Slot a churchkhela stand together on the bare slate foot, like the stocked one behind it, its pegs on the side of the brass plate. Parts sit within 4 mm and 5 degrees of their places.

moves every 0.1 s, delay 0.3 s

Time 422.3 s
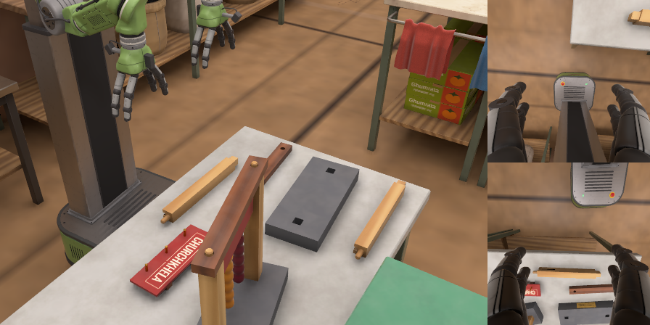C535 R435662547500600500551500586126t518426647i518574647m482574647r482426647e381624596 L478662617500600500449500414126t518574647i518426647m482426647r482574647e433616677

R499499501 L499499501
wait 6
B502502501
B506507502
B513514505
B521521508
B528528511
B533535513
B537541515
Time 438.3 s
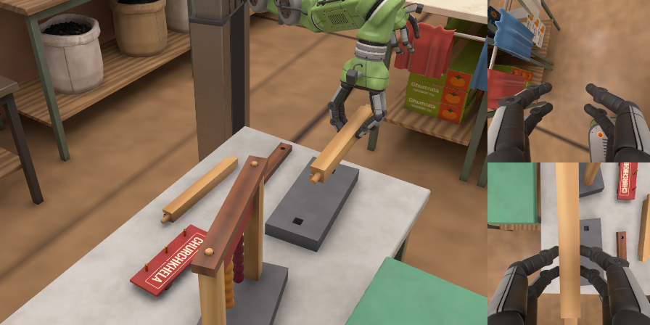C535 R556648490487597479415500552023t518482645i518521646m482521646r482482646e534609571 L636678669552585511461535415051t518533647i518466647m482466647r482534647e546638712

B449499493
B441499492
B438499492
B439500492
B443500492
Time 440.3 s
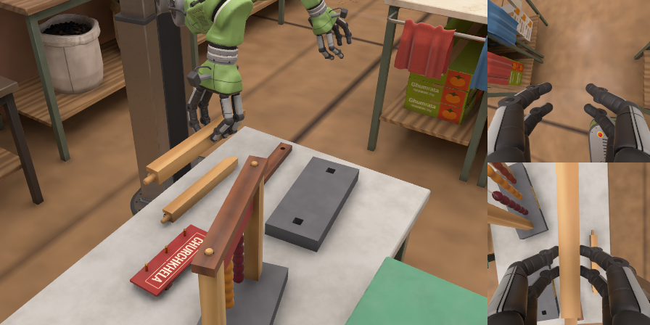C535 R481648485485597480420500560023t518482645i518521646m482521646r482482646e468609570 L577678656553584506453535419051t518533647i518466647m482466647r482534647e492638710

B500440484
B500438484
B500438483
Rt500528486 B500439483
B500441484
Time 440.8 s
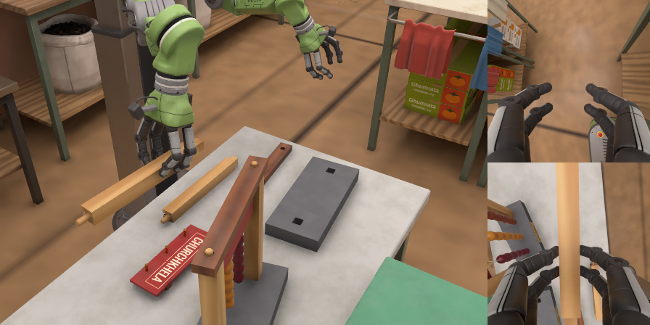C535 R455648453484597481424500564023t518482645i518521646m482521646r482482646e446609536 L561678617553584503449535422051t518533647i518466647m482466647r482534647e479638674

B500443485
B501446486
B501450486
B500455488
B500460489
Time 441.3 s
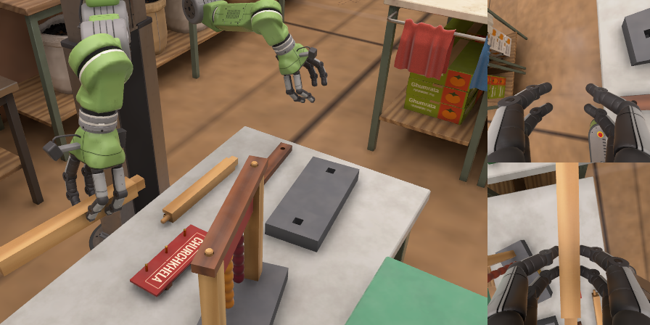C535 R429648424483597482427500569023t518482646i518521646m482521646r482482646e425609508 L545678582554584500444535425051t518533647i518466647m482466647r482534647e466638644

B500466491
B500473492
B500480495
B501486497
hold
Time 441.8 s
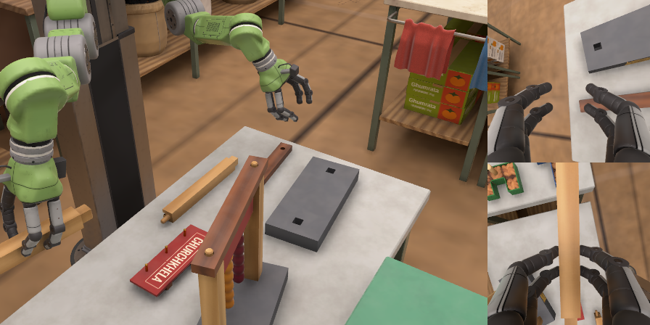C535 R411648407482597483430500572023t518482646i518521646m482521646r482482646e410609491 L533678560554584498441536427051t518533647i518466647m482466647r482534647e456638625

hold
hold
hold
hold
hold
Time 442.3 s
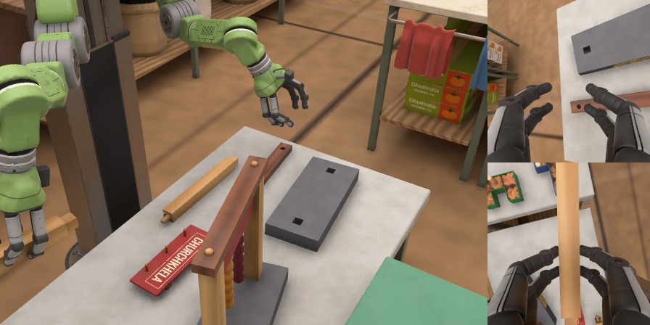C535 R409648404482597483431500572023t518482646i518521646m482521646r482482646e408609488 L531678557553585498441535428051t518533647i518466647m482466647r482534647e455638622

hold
hold
hold
hold
hold
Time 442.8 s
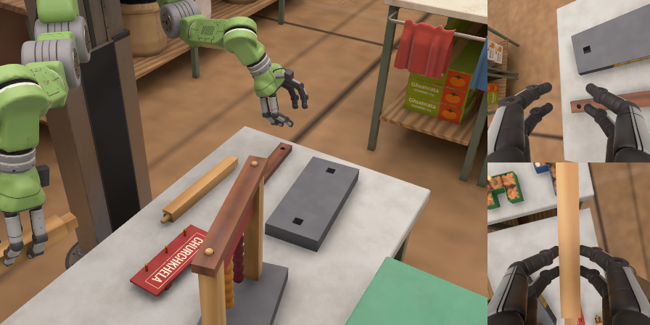C535 R408648404482597483431500572023t518482646i518521646m482521646r482482646e408609488 L531678557553584498441535428051t518533647i518466647m482466647r482534647e455638622

L501499501500502496500
L505498500500504491500
L516496500500506484500
R501498503500501500500 L527493498500508479500
R507498509500506498500 L536487495500510477500
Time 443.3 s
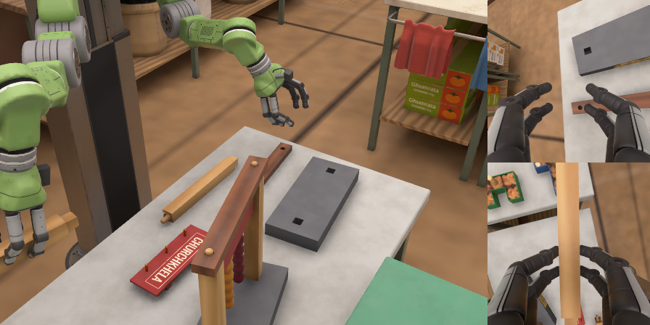C535 R409648404482597483431500572023t518482646i518521646m482521646r482482646e408609488 L532678557558581496441539429051t518533647i518466647m482466647r482534647e454639623

R515499518499512497500 L541482493500512477500
R525499530499516496500 L542478490500513477500
R535499540500517495500 L541476488500513477500
R539500544501517495500 L535475486499514477500
R540501545501516496500 L529475484499515477500
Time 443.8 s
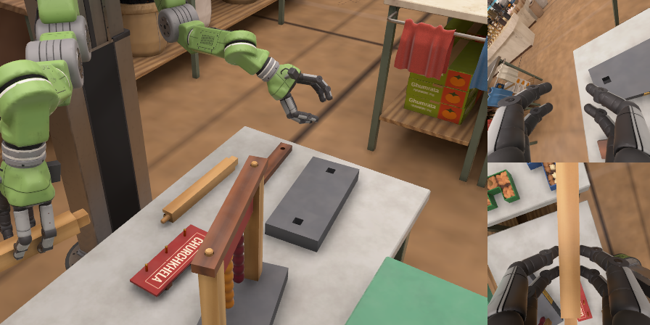C535 R413648409483597484440503580023t518482646i518521646m482521646r482482646e409610490 L549671553581557485447559439051t518533647i518466647m482466647r482534647e453643625

R540501545501516497500 L521476482500515478500
R540502545501515497500 L513477481500516479500
R539502545502515496500 L505479481500517479500
R539502545502515496500 L499481482500518480500
R540503545502514497500 L493484482501518481500
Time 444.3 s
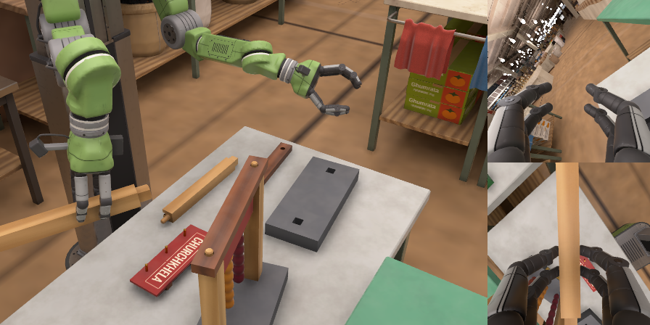C535 R435649431487598488466507594023t518482646i518521646m482521646r482482646e414614504 L565657543590522462460577450051t518533647i518466647m482466647r482534647e455646622

R540503545502514497500 L488487482501519481500
R540503545502514497500 L482492482501519482500
R540504545502515497500 L477494484502520482500
R540505545502515498500 L473498486502520483500
R540505545502514498500 L469502488503521484500
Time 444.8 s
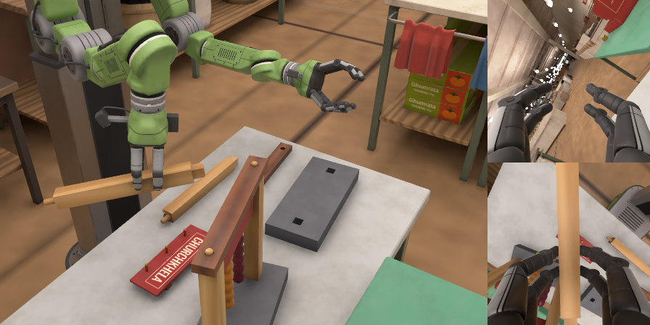C535 R459651456491599494495506600023t518482646i518521646m482521646r482482646e419617517 L561648530573491432477590463051t518533647i518466647m482466647r482534647e455648622

R540506545502514497500 L464507491503521485500
R539507545502515497500 L460511494504522485500
R539508545502515497500 L457517499504522486500
R539508544502515497500 L454521503504522486500
R538510544503515498500e518506508 L451525508505522487500e498501501
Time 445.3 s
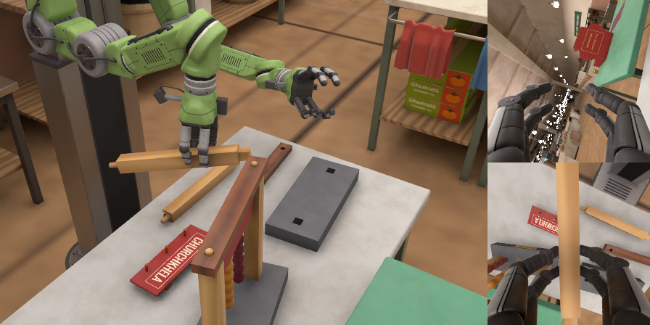C535 R480655480494600498523503597023t518482646i518521646m482521646r482482646e425618523 L542650524539479410492596474051t518533647i518466647m482466647r482534647e455650623

R538512543503516498500e518503508 L451529512505522487500e498501501
R537517542503517497500e518506508 L452532515506521488500e499501500
R534522539503518497500e516510508 L454532517506521488500e501501500
R524521527502515498500e511511505 L459529517507522488500e506501497
R512518514502510498500i500455472 L466525514507522489500
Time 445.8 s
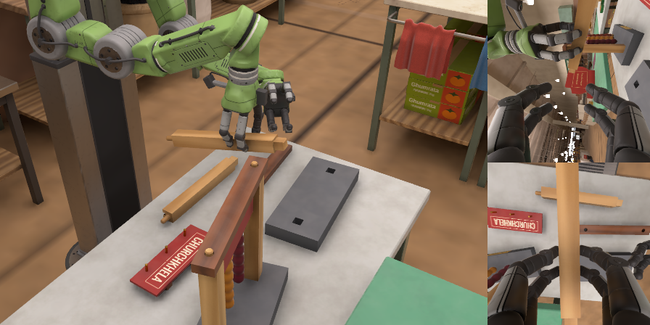C535 R502662502497600503550499587023t518482646i518521646m482521646r482482646e434621527 L516664529498483401506598483051t518533647i518466647m482466647r482534647e452651624

R504510505501505498500 L479515507506518491500
R500503501501502499500 L489507502504512493500
R499499500 L496502500502507496500
L498500500
hold
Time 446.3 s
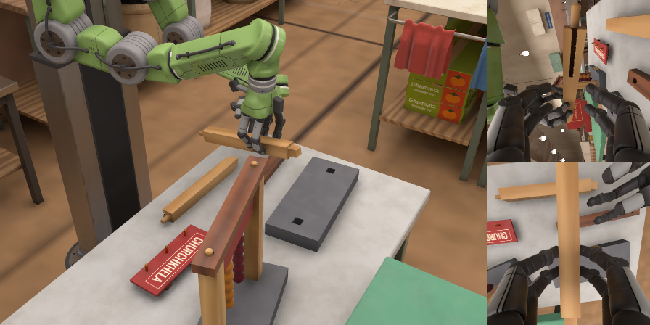C535 R509670509500600505563496577023t518482646i518521646m482521646r482482646e438625529 L501675535467495406518598489051t518533647i518466647m482466647r482534647e455651623

hold
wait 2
R498499499 L499499499
hold
R498499499 L498499499
R499499500
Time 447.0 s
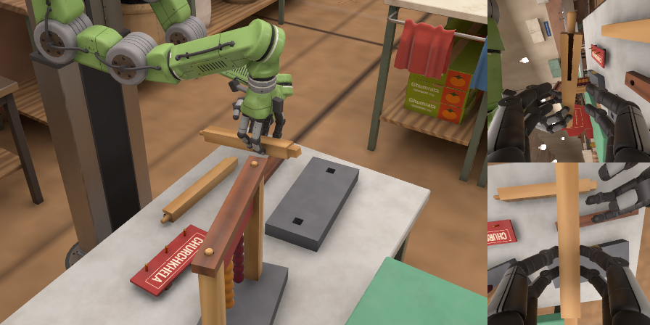C535 R509670509500600506563495577023t518482646i518521646m482521646r482482646e437626529 L501676535463497407520597489051t518533647i518466647m482466647r482534647e457651622

hold
hold
R499499500 L495500492
L490501483
L489501478
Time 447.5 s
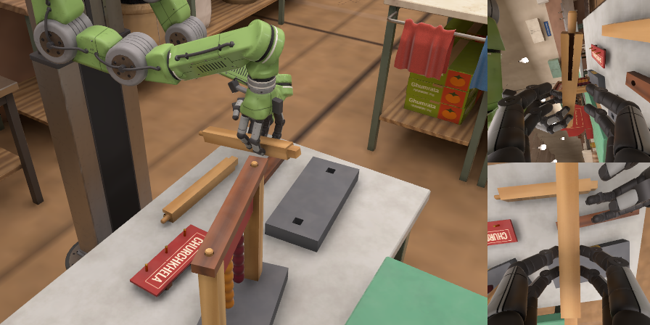C535 R509670509500600506563495577023t518482646i518521646m482521646r482482646e437626529 L500676534463497407520597489051t518533647i518466647m482466647r482534647e457651622

L490501479
L492500484
L495499491
L498499496
L499499498
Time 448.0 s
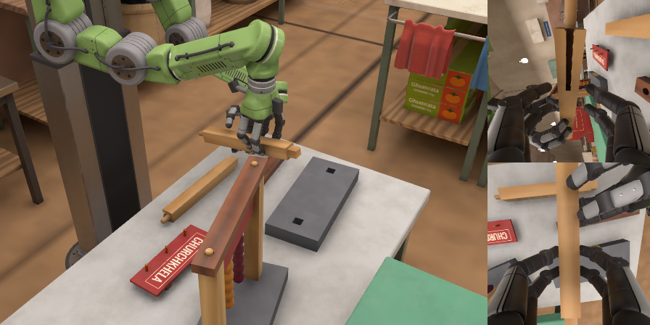C535 R509670509500600506563495577023t518482646i518521646m482521646r482482646e437626529 L496676524462497407520597489051t518533647i518466647m482466647r482534647e458652621

hold
hold
hold
L499499501500499500500t500495500i500505500m500505500r500495500
L498499501
L498499501t500495500i500505500m500505500r500495500
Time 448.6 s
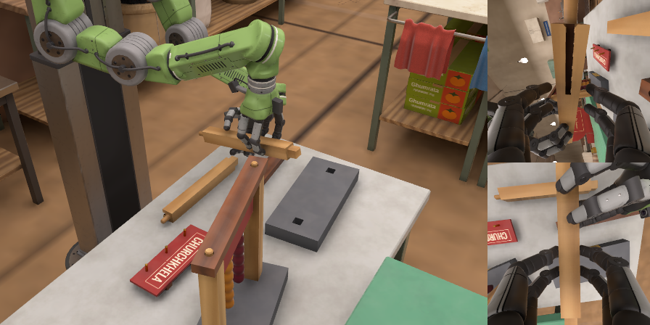C535 R509670509500600506563495577023t518482646i518521646m482521646r482482646e437626529 L495676523463497407520597489051t518533647i518466647m482466647r482534647e458652621

Lt500495500i500505500m500505500r500495500
Lt500495500i500505500m500505500r500495500
Lt500495500i500505500m500505500r500495500
Lt500495500i500505500m500505500r500495500
Lt500495500i500505500m500505500r500495500
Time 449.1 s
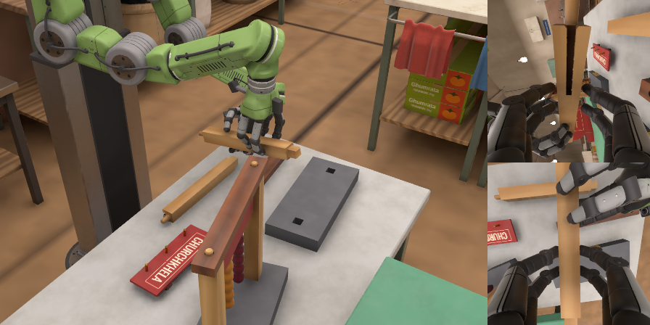C535 R509670509500600506563495577023t518482646i518521646m482521646r482482646e437626529 L495676523463497407520597489039t518527647i518472647m482472647r482528647e457652621

Lt500495500i500505500m500505500r500495500
Lt500499500i500505500m500505500r500495500
Li500500499m500500499r500495500
Lt500487495i500517494m500517494r500484494
Lt500474489i500533484m500533484r500468484
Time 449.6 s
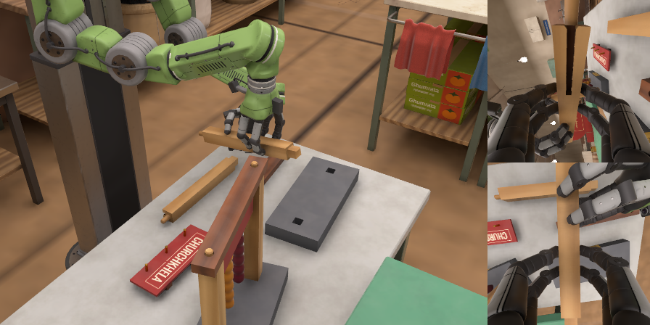C535 R509670509500600506563495577023t518482646i518521646m482521646r482481646e437626529 L495676523463497407520597489028t518522647i518478647m482477647r482521647e457652621

Lt500467482i500545473m500545473r500457473
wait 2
Rt500515494i500475489m500475490r500523490 Lt500469483m500543474r500459475
R499498500t500501500i500499500m500499500r500501500
Rt500499500i500501500m500501500r500499500
R499497500t500499500i500501500m500501500r500499500
Rt500498500i500501500m500501500r500499500
R499496500t500498500i500501500m500501500r500498500
R499489500t500491500i500508500m500508500r500490500
